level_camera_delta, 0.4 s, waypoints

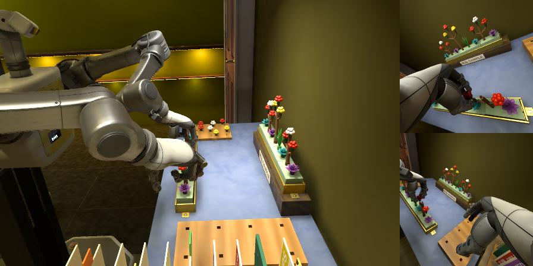R -73 356 531, -6 94 33, 91 -8 40, 69, tips 12 9 134, 26 93 136, 7 93 135, -11 43 71. L -73 436 815, 0 100 1, -87 1 -50, 20, tips 16 -32 135, 25 -68 135, 7 -69 135, -11 -46 64. Base. Camera 586, -2 42 91, 100 5 0

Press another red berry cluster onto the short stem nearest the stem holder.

R500500500500500500501t500500500i500500500m500500500r500501499 L500509499500500500485t500494499i500502500m500503499r500500500 B500500500
